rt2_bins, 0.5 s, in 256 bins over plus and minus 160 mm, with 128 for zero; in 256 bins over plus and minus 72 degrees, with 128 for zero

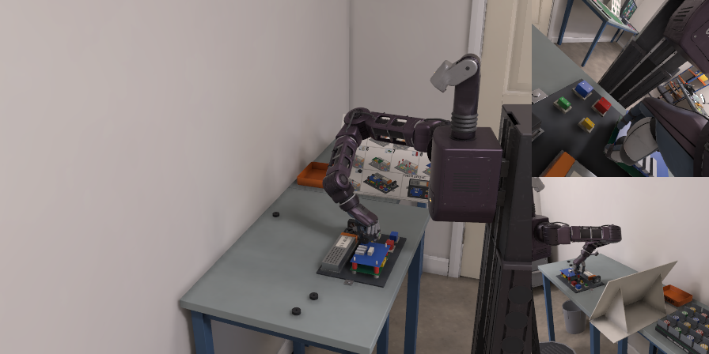R 292 -99 61, 0 0 -100, -96 27 0, 17, tips 15 20 105, 12 62 106, 5 37 62, -8 34 55, -18 33 50. Base. Camera 287 1503 992, 17 -90 -41, -98 -17 -5

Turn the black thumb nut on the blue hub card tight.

0 145 147 128 128 128 128 203 125 125 129 127 126 128 128 128 128 128 128 128 128 128 128 128 128 128
